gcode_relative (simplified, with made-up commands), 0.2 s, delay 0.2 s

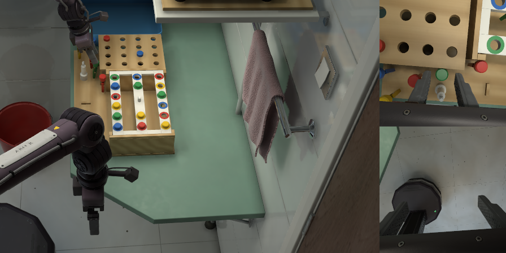R 419 -308 1063, 0 0 -100, 0 -100 0, 110. L 415 438 854, 32 -1 -95, 3 -100 2, 37. Base. Camera 446 -1114 2317, 14 64 -76, 99 -10 9

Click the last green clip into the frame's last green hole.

T1 G91 G1 X0.5 Y0.3 Z-0.1
T2 G91 G1 X0.8 Y0.6 Z-6.5
